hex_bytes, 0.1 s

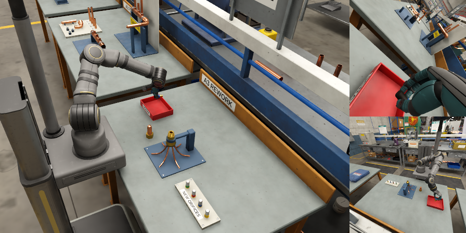R -69 931 1327, 10 99 3, -24 0 97, 10, tips 13 28 104, 20 51 105, 6 50 105. Base. Camera 1024, 2 63 78, 100 -3 0

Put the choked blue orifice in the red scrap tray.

8117F587C800800800FFF800800800800800800800800800800800800
